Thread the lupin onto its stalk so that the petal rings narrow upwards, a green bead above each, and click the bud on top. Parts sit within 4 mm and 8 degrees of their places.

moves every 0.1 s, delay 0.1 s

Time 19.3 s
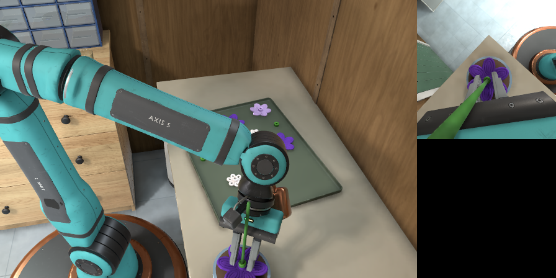C542 R516674347485591460408501538025

hold
R498494506500500500507
R497489514
R499484529
R502483543
R505486556
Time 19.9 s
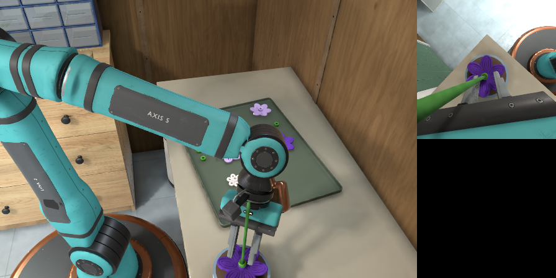C542 R516670352485590460408501538032

R505491563
R503497567
R500502568501500500500
R499506569
R498509569501500500497
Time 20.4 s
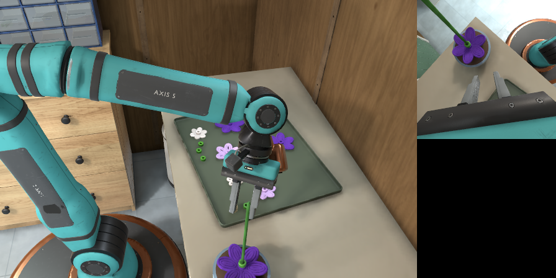C542 R518668379485590460408502538032

R498510569501500500496
R497511569
R497511569501500500497
R498511569
R498511569
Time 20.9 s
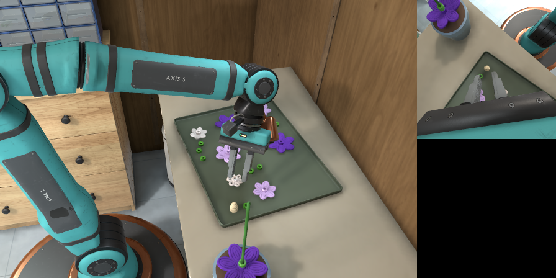C542 R517673408485590459407502538025

R498511568
R497511568
R497511568
R497510569
R498511569
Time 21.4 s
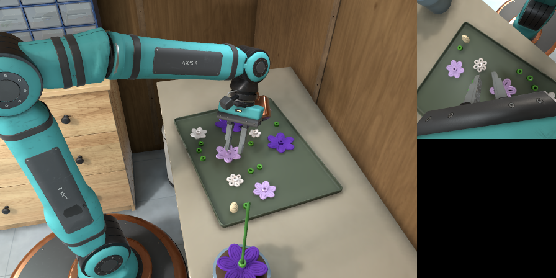C542 R516677437485590460407502538025

R498511569
R498511568
R498511566
R498510562
R498508550
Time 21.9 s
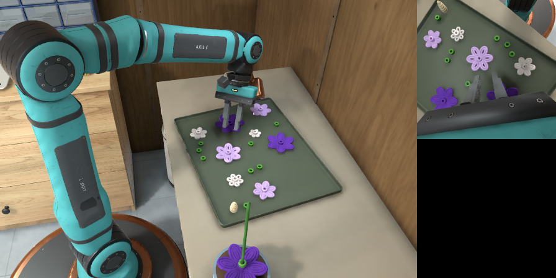C542 R516682466485590460407502538025

R498505535
R499502519
hold
hold
hold
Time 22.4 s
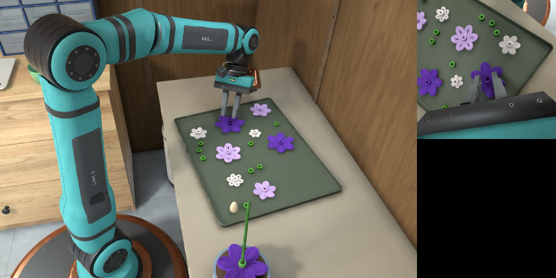C542 R515684478485590460407501538025

hold
hold
hold
R500499498
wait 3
R500504499500500500497
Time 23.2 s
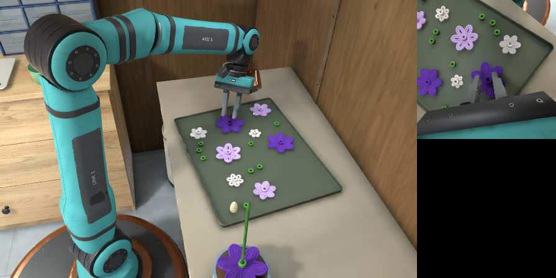C542 R515684478485591460407501538025

R501510499500500500496
R501515499
R501515499
R500513499
R500510499
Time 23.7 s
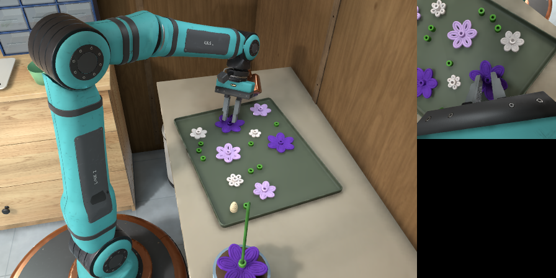C542 R516690478485590460407501538021

hold
hold
hold
R499499499501500500497
R499499499501500500496
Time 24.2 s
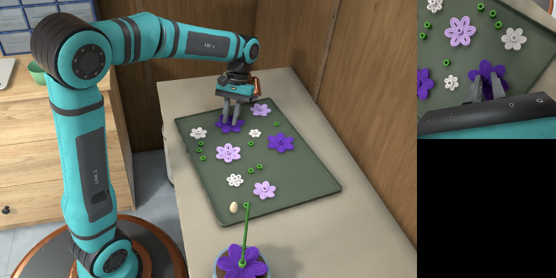C542 R516691478485591460407501538018

hold
R500499499500500500497
hold
hold
hold
hold
